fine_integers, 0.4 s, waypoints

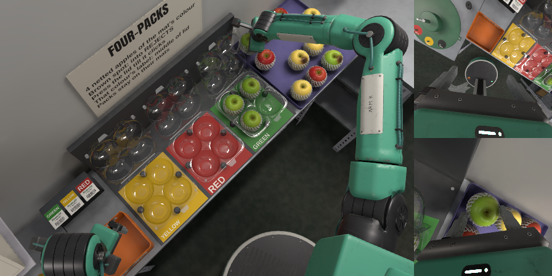R 541 -776 69, 26 -27 -93, 26 -90 34, 72. L 576 72 406, 0 0 -100, 0 -100 0, 110. Base. Camera 380 -12 1193, 13 -29 -95, -92 -40 0
54109,-77576,6875,27773,4388,3128,7206,57646,7211,40576,-31389,-3,48,11000,0,0,0

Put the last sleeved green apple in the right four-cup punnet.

50663,-74807,14170,28168,4487,2924,6860,57526,7332,40640,-31400,-5,36,11000,3,-8,-1
